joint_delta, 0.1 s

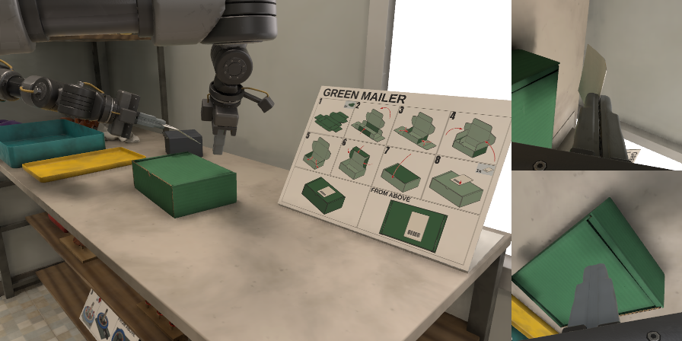R joints 94 39 -94 89 -65 8 5, 614 -218 141, 18 37 -91, -63 -67 -39, 0. L joints 71 27 -92 107 -1 -59 -4, 658 33 161, 87 -35 -34, 32 -13 94, 0. Torso joints 723. Base. Camera -16 -818 354, 75 59 -29, 62 -79 0

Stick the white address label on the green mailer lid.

R500501500501501499500500 L500429473512541398492502 B500500500
